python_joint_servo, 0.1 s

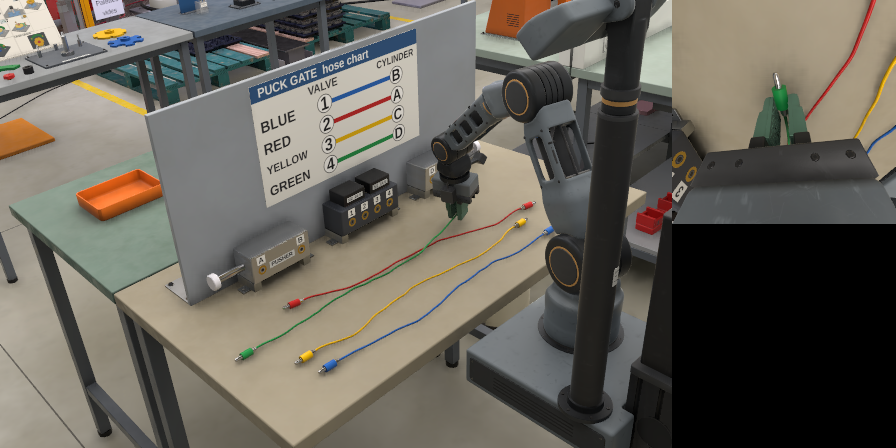R joints 14 24 109 -11 43 69, 488 -130 40, 4 -15 -99, -96 -27 0, 14. Torso joints 493. Base. Camera -538 1022 911, 69 -53 -50, -64 -76 -9
arm.servo_j([0.239, 0.419, 1.899, -0.200, 0.754, 1.197])
arm.gripper.move(0.014)
torso.move(0.493)
base.move(0.000, 0.000, 0.000)

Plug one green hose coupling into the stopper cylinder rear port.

arm.servo_j([0.262, 0.432, 1.858, -0.175, 0.755, 0.988])
arm.gripper.move(0.000)
